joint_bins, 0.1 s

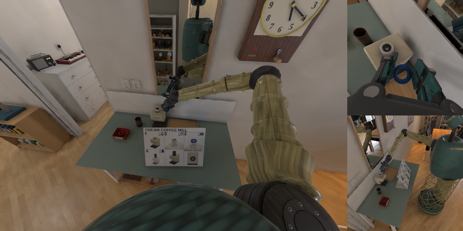R joints 102 48 56 102 57 39 62, 871 -249 983, 59 13 -80, 21 -98 -1, 45. Torso joints 776. Base. Head -21 44. Camera 126 -31 1628, 67 -26 -70, -36 -93 0

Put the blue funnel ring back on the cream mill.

128 120 131 125 128 135 137 83 128 128 128 128 128 128
